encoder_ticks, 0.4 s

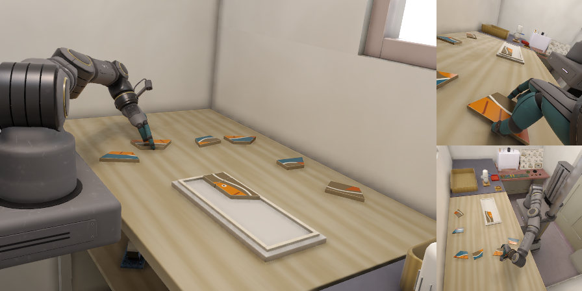R joints -70 88 -56 28 21 101 162, 426 350 13, 42 -12 -90, -28 -96 0, 34, tips 13 6 105, 13 68 105, 5 36 56. Torso joints 520. Base. Camera -75 -749 431, 52 79 -33, 85 -52 8
1254,3054,1413,2362,2292,3199,3896,34,13,6,105,13,68,105,5,36,56,520,0,0,2048

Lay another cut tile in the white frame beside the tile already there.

1224,2996,1402,2428,2274,3200,3857,19,13,20,104,14,55,104,5,36,54,520,0,0,2048
